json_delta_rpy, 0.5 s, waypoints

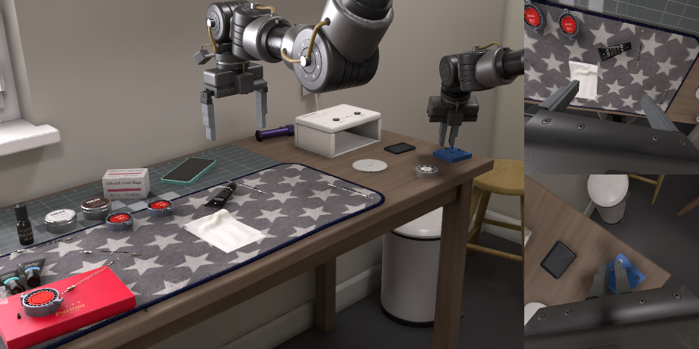R 532 -370 37, 26 -22 -94, -65 -76 -1, 13. L 595 218 182, 0 0 -100, 0 -100 0, 110. Camera -391 874 546, 75 -55 -37, -60 -80 -4

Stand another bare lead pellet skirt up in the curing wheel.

{"right": {"position": {"x": 0.7, "y": 1.3, "z": -8.7}, "rotation": {"roll": -0.1, "pitch": 0.0, "yaw": -0.4}}, "left": {"position": {"x": 0.0, "y": 0.0, "z": 0.1}}}
